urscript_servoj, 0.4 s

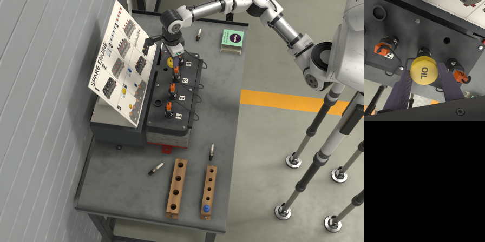R joints 34 111 -87 79 110 -97 4, 806 74 302, 0 -1 -100, 68 -73 0, 41. Torso joints 639. Base. Camera 463 1059 1681, 14 -46 -87, -96 -29 0
servoj([0.5990, 1.9358, -1.5131, 1.3797, 1.9166, -1.6970, 0.0665])
rq_move(161)
set_torso([0.639])
set_base([0.000, 0.000, 0.0000])

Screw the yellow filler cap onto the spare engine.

servoj([0.2836, 1.8813, -1.5770, 1.0406, 1.8333, -1.7166, -0.1537])
rq_move(184)
set_base([0.000, 0.000, 0.0001])
